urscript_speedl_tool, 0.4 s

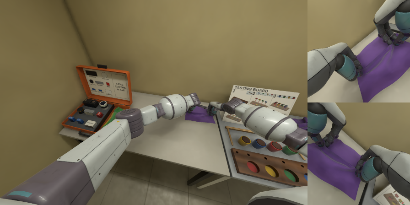R 490 702 562, 1 100 0, 2 0 100, 0, tips 24 49 151, 30 69 153, 6 61 154. L 323 701 600, -1 100 0, -36 0 -93, 0, tips 20 -41 152, 28 -60 154, 6 -63 152. Base. Head -5 45. Camera 1524, 0 71 71, 100 0 0

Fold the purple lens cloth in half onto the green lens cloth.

speedl(in_tool([0.000, 0.001, -0.019, 0.00, 0.00, 0.00]), a=5) # right
rq_move(255) # right
set_thumb([0.000, 0.000, 0.000]) # right
set_index([0.000, 0.000, 0.000]) # right
set_middle([-0.001, -0.003, -0.002]) # right
speedl(in_tool([0.000, 0.000, -0.020, 0.00, 0.00, 0.00]), a=5) # left
rq_move(255) # left
set_thumb([0.000, 0.000, 0.000]) # left
set_index([0.000, 0.000, 0.000]) # left
set_middle([0.000, 0.000, 0.000]) # left
set_base([0.000, 0.000, 0.000])
set_head([0.00, 0.00])
